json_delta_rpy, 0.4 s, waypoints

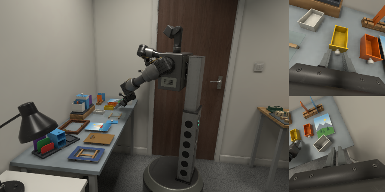R 551 -318 950, 57 10 -82, 17 -98 0, 8. L 630 10 774, 71 29 -64, 37 -93 0, 35. Base. Camera -358 1454 1397, 41 -87 -28, -90 -43 3

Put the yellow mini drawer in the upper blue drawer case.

{"right": {"position": {"x": -0.2, "y": 0.1, "z": 0.2}, "grip": 0.08}, "left": {"position": {"x": 3.1, "y": -0.2, "z": -6.0}, "rotation": {"roll": -0.1, "pitch": 0.0, "yaw": -0.2}}}
